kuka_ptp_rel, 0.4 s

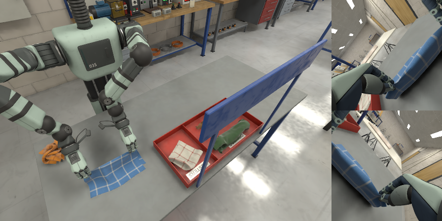R joints 118 35 10 121 -2 47 -38, 484 -260 79, 17 -1 -99, 99 -1 17, 0, tips 12 34 105, 19 41 105, 4 42 106, -10 38 103. L joints 99 -14 53 93 65 38 21, 483 -62 78, 16 -1 -99, -99 1 -16, 0, tips 13 -33 106, 18 -43 106, 5 -43 106, -10 -38 102. Torso joints 835. Base. Camera 922 -155 770, -58 39 -72, 57 82 -1

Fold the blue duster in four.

R: PTP_REL {A1 -3.91, A2 0.89, A3 -2.07, A4 1.00, A5 -8.83, A6 4.50, A7 -6.68}
L: PTP_REL {A1 -4.16, A2 -1.11, A3 0.43, A4 0.59, A5 4.79, A6 5.18, A7 3.95}
